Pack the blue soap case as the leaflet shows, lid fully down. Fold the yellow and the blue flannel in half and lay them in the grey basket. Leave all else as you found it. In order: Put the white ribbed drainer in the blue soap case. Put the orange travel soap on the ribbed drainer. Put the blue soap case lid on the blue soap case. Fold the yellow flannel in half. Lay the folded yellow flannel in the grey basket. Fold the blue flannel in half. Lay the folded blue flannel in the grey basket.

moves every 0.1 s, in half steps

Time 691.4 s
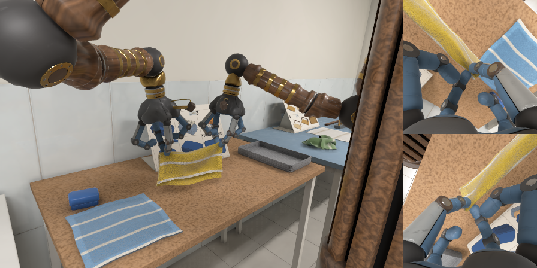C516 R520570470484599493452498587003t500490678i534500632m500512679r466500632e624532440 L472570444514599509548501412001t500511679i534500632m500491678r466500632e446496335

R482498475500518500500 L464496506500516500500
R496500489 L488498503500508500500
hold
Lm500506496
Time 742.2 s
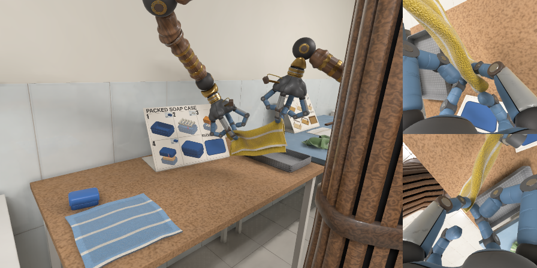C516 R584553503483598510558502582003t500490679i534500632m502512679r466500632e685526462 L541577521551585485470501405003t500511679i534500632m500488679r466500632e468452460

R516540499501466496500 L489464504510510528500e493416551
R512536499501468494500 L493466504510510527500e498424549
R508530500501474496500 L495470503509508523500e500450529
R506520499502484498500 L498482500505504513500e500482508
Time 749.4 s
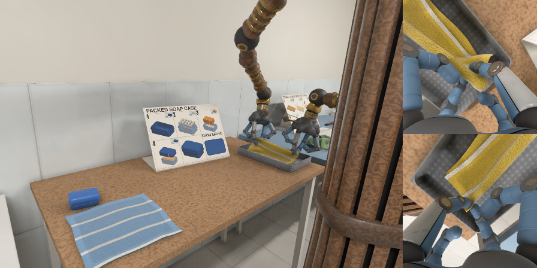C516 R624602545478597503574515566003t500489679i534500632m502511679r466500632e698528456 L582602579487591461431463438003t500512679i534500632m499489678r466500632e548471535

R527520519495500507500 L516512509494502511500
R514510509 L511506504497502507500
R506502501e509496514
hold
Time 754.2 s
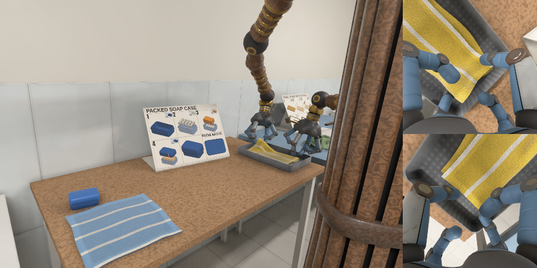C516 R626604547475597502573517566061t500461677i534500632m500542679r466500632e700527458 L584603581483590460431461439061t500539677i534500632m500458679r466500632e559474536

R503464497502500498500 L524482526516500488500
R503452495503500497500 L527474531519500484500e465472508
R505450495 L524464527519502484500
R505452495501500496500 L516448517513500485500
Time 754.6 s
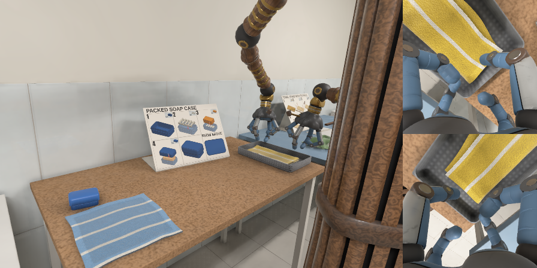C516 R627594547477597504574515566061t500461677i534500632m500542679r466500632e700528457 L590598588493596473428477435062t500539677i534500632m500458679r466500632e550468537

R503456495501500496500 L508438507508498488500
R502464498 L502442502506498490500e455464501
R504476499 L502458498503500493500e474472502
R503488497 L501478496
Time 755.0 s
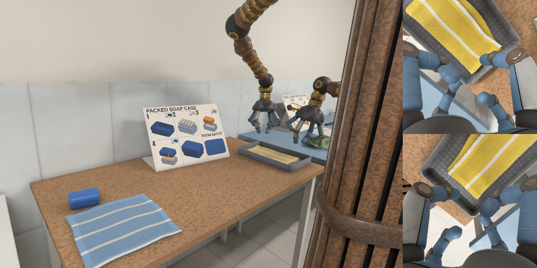C516 R627587547479598504574513566061t500461677i534500632m500542679r466500632e700527457 L590587589499597476427483434062t500539677i534500632m500458679r466500632e538459537

hold
L502498498500500500500
hold
R497500497502498500500 L494498491502496500500
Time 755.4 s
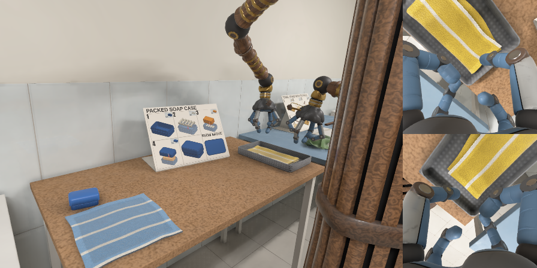C516 R627587547479598504574513566061t500461677i534500632m500542679r466500632e700527458 L590587589499597476427483434062t500539677i534500632m500458679r466500632e538459537

R490504490503490497500 L475504471503488497500
R482508483505480497500 L456508450505480497500
R475512479505472497500 L443512435507474494500e412496460
R471514478505470497500 L435512428507470494500
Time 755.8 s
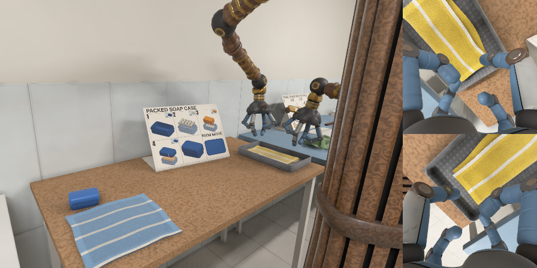C516 R622590544481598504562509578061t500461677i534500632m500542679r466500632e700527458 L580590578505598481438489422062t500539677i534500632m500458679r466500632e523457531

R471514480507470496500 L433512426507468494500
R473514477507468496500 L435514426507468494500e411498437
R475514477507468496500e501494516 L435514426507470494500
R475514477507470496500 L435514426507470494500
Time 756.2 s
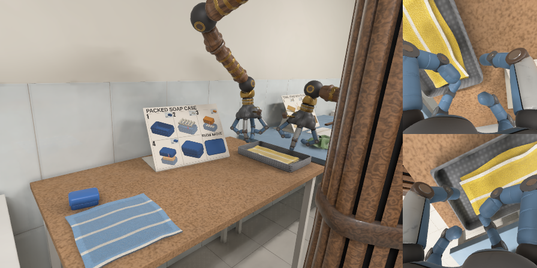C516 R616593540483598505542503591061t500461677i534500632m500542679r466500632e699527459 L566593563513599490458496409062t500539677i534500632m500458679r466500632e502455517

R473514479505470497500 L435514428507470496500
R473512479505472497500 L440512431507472496500
R480508484505478497500 L453510445505478497500e446522420
R489506488504484499500 L469506462503486497500e462532430
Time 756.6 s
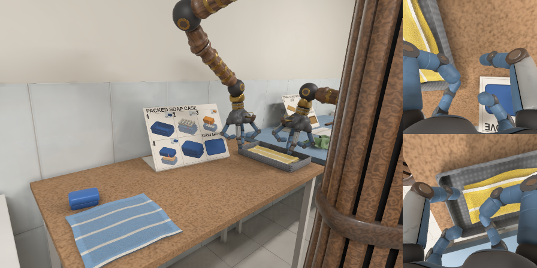C516 R611596536484599506524498597061t500461677i534500632m500542679r466500632e698526460 L554596550517598497476501403062t500539677i534500632m500458679r466500632e486457499

R497502495 L488502482502492498500e484522463
R502500498 L499498494500498500500e498508492
L504498499
hold
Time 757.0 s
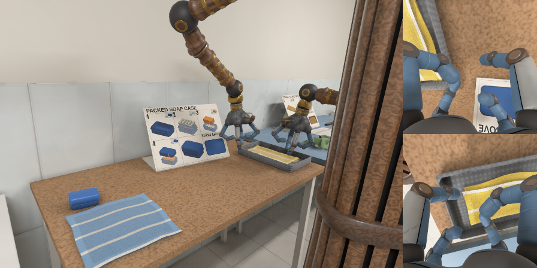C516 R610596536484599506523498597061t500461677i534500632m500542679r466500632e698527460 L553596549518598498478502402062t500539677i534500632m500458679r466500632e484460493

hold
L499498496
R499496496 L497498497
hold
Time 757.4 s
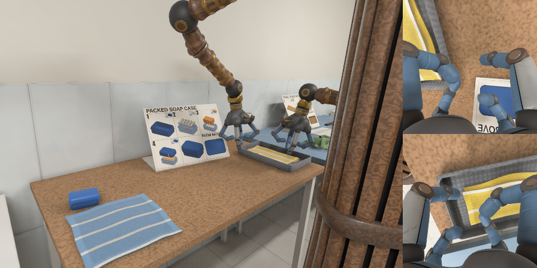C516 R610596536484599506523498597061t500461677i534500632m500542679r466500632e698527460 L552596549518598498478502402062t500539677i534500632m500458679r466500632e484460493

hold
hold
B500500501
B499503507
B496508516
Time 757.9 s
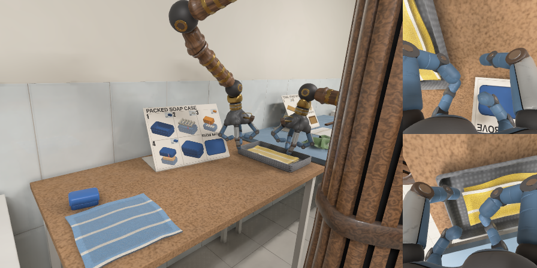C516 R609596536484598506522498598061t500461677i534500632m500542679r466500632e698527461 L551596548517598498479502402062t500539677i534500632m500458679r466500632e483460492

B493514527
B491518537
B488522546
B486526554
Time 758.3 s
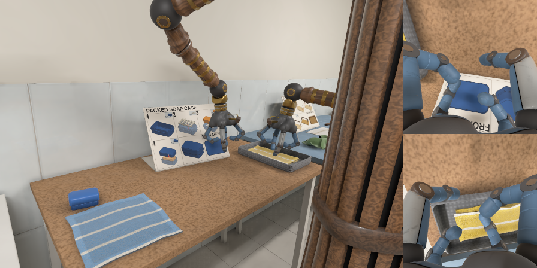C516 R588596530483598504511498599061t500461677i534500632m500542679r466500632e684527465 L529596536517598500489502401062t500539677i534500632m500458679r466500632e467459473

B484530562
L503498497 B482532568
B481534573
B480535576
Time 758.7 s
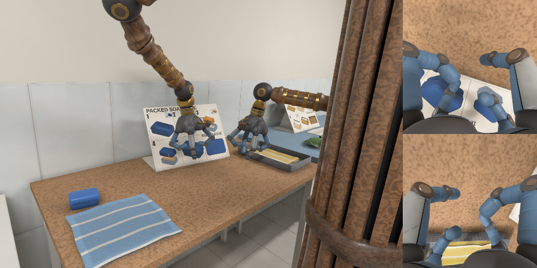C516 R549596512483599500491498600061t500461677i534500632m500542679r466500632e657527468 L491596507517598503510502400062t500539677i534500632m500458679r466500632e443460432

B479537579
B479537579
B479537578
B480535576
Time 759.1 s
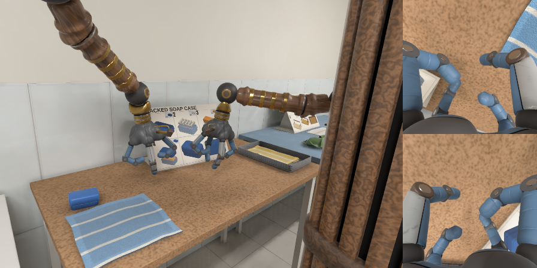C516 R510596482483599497468498595061t500461677i534500632m500542679r466500632e625527465 L454596463516598508533502406062t500539677i534500632m500458679r466500632e426460379

B481534573
B482532568
B484529562
B486525555
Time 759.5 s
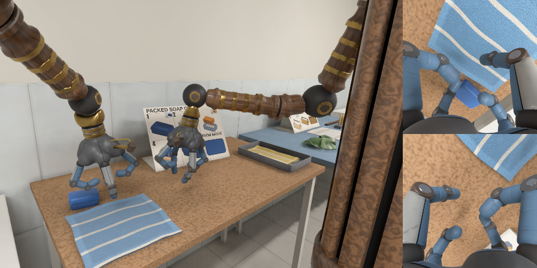C516 R483596449485599493449498586061t500461677i534500632m500542679r466500632e599527457 L432596419514598511552502415062t500539677i534500632m500458679r466500632e422460331

B488522547
B491518537
B494513527
B496508517
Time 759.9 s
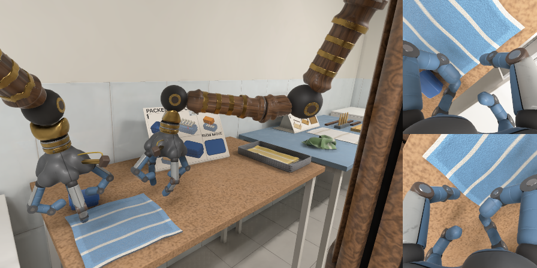C516 R471596428485599492439498579061t500461677i534500632m500542679r466500632e585527450 L424596392513598513562502421062t500539677i534500632m500458679r466500632e424460304

hold
hold
hold
hold
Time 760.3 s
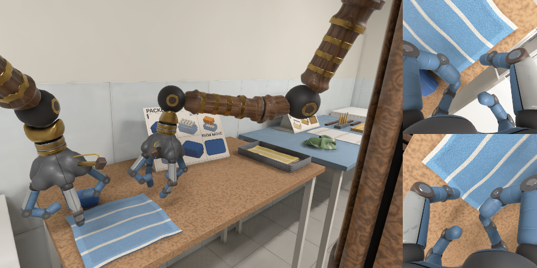C516 R470596427485599491438498578061t500461677i534500632m500542679r466500632e584527449 L424596390513598512562502422062t500539677i534500632m500458679r466500632e424460302

hold
hold
R503522497 L507522503e513534501
R506546499 L514544507e527564502
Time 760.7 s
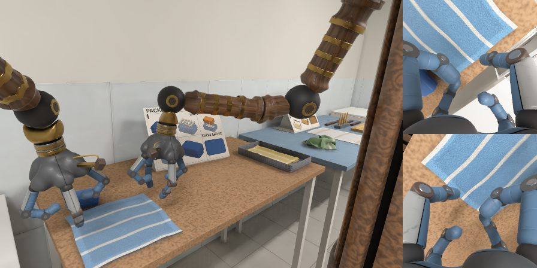C516 R469598426485599491438498578061t500461677i534500632m500542679r466500632e583527449 L424598390513598513562502422062t500539677i534500632m500458679r466500632e425462301

R506556501 L514554509e525562511
R504552501498500500500 L510550506
R504542499 L509544504
R504530499 L504532501e518538506
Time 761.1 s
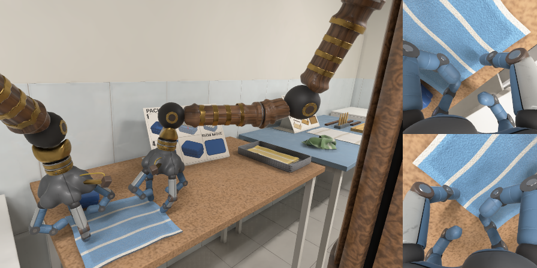C516 R470609426486599490438499578061t500461677i534500632m500542679r466500632e583527447 L426608391513598512562501422062t500539677i534500632m500458679r466500632e429473304

R504524499 L504524501e522540499
R504520499 L502520500e520534500
R504512499 L504510499e511520502
L502502500e503508503
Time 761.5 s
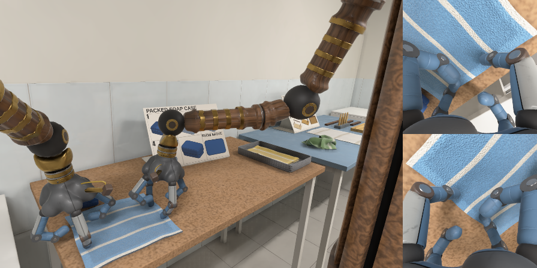C516 R470614426485598490438499578061t500461677i534500632m500542679r466500632e583527447 L426614392513598513562502422061t500539677i534500632m500458679r466500632e433479303

Le501504506
hold
Lt500490501m500506501
Lt500495505
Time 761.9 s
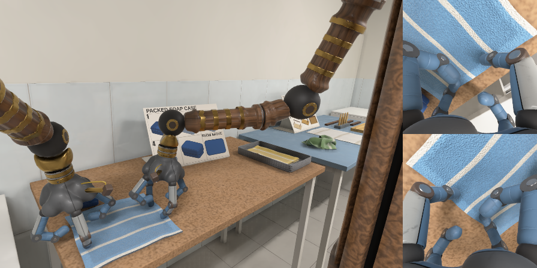C516 R470614426485598490438498578061t500461677i534500632m500542679r466500632e583527447 L426614392513598513562502422060t500538678i534500632m500458679r466500632e434479303

Lt500495505m500506501
Lt500495504m499506501
Rt500499500 Lt500495503m499507501
Lt500491501m499507501
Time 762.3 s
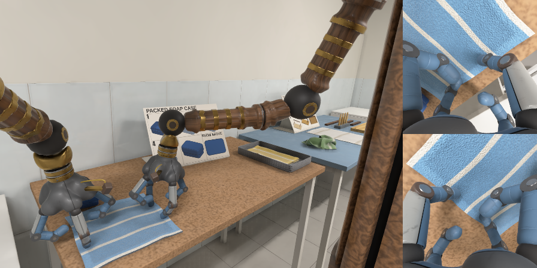C516 R470614426485598490438498578061t500462677i534500632m500542679r466500632e582527447 L426613391513598511562500422049t500533683i534500632m500464681r466500632e433479303

Lt500488499m500507501
Lt500484496m500507500
Lt500480493m500507500
Lt500477491m500507500
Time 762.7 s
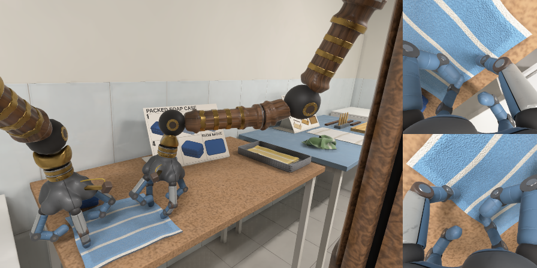C516 R470614426485598490438498578062t500462677i534500632m500543679r466500632e582527447 L426613390514598510562499422038t500529685i534500632m500471682r466500632e433478304

Lt500477490m500508499
Lt500480490m500509498
Lt500494497m500509498
Lt500500501m500509498
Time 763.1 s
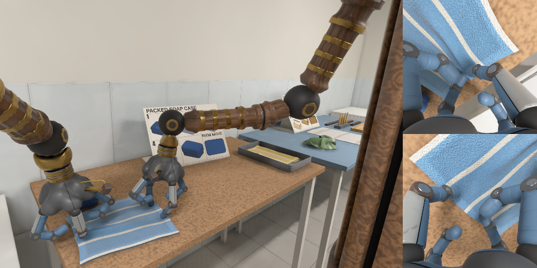C516 R470614426485598490438499579061t500461677i534500632m500541678r466500632e583527447 L425613392513598512562502422005t500503674i534500632m500479680r466500632e433479303

Rt500510500m499494501 Lt500504503m500510497
Rt500505505 Lt500503502m500511496
Rt500505505 Lm500512495
Rt500505504m500493501 Lm499512494
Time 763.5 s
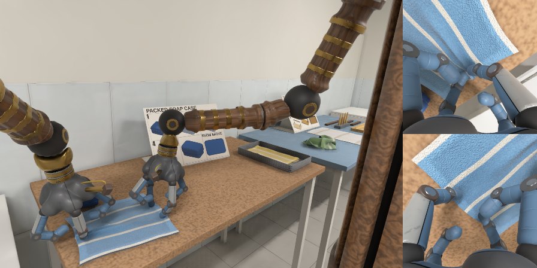C516 R470614426485598490438499578054t500466680i534500632m500539680r466500632e583527447 L425614392512598513563503422003t500506676i534500632m501483681r466500632e434479303

Rt500505504m500493501 Lm499512494
Rt500507502m500493501 Lm499512494
Rt500511500m500493500
Rt500515497m500493500 Lm499512494
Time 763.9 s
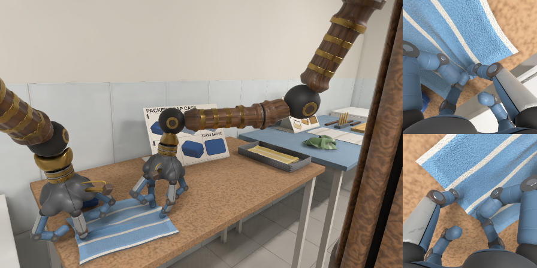C516 R471613426487598489438500578041t500471684i534500632m500531681r466500632e582526447 L426614392512598513563503422002t500506676i534500632m501484680r466500632e434479303

Rt500517495m500493500
R495510507t500520493m500493500
Rm500493499 Lm499512494
Rm500491498
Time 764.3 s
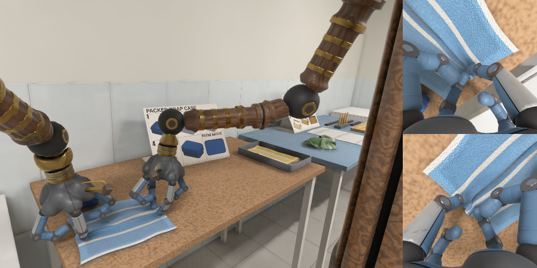C516 R470613426486598489438500578015t500487680i534500632m500522680r466500632e582526448 L425614392512598513562503422001t500506676i534500632m501485680r466500632e434479303

Rt500505497m500491498
Rm500491498
Rm500490497
Rm499489496
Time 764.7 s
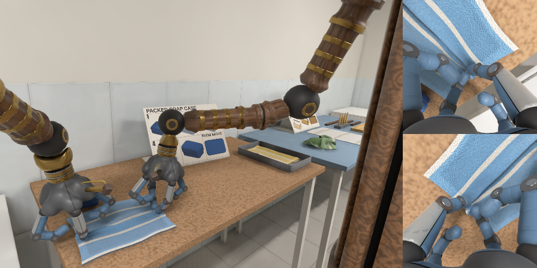C516 R470614427485598490438499578006t500490678i534500632m501516680r466500632e582527447 L425614392512598513562502422001t500507676i534500632m501486680r466500632e433479303

Rm499488495
Rm499488494
L505502497
R503498497 L505498497
R503494497 L505494497
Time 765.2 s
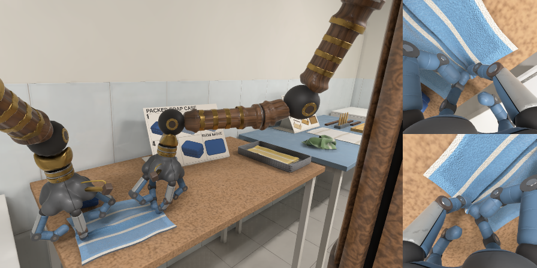C516 R470613427485598490438498578004t500490679i534500632m501513679r466500632e582527447 L426613392512598513562502422001t500507676i534500632m501486680r466500632e433479303

R503490497 L506490499
R502486500 L504488501
R502480500 L504480501
R502472500 L506470501
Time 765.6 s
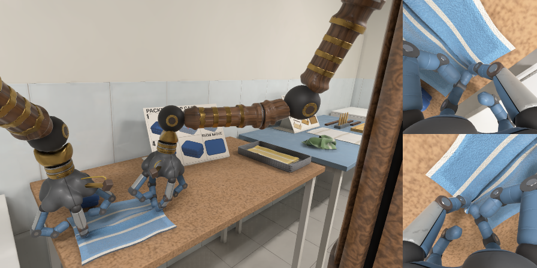C516 R470610426485598490438499578004t500489679i534500632m501512679r466500632e583527447 L426610392513598513562502422000t500509678i534500632m500493676r466500632e433478302

R502466498 L506464501m500504498
R500464498 L504464501
R502474498 L502476502
R502490500
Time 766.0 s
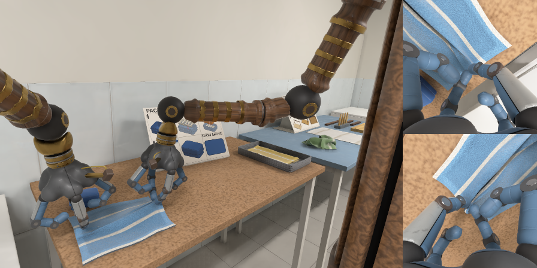C516 R469604426485598490438499579004t500489679i534500632m501512679r466500632e583527447 L426604392512598513562502422000t500509678i534500632m500493676r466500632e432474299

hold
Lt500498499
hold
L504498499
hold
L504498501
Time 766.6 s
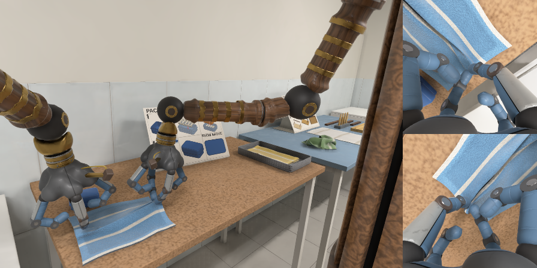C516 R469604426485598490438499578004t500489679i534500632m501512679r466500632e583527447 L426604392513598512562502422000t500509678i534500632m500493676r466500632e432474299

R502500502
hold
hold
R504498499
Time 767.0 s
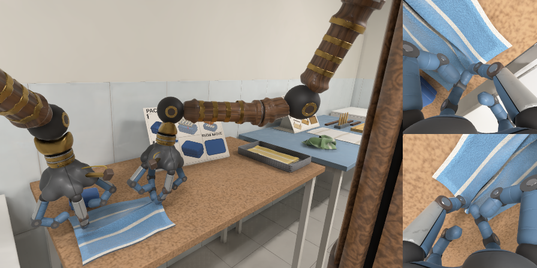C516 R469604426485598490438499578004t500489679i534500632m501512679r466500632e583527447 L427604392513598512562502422000t500509678i534500632m500493676r466500632e432474300

R504502499 L504502499
R504514501 L502516500
R506522501 L502526500498502500500
R506526501 L502530500
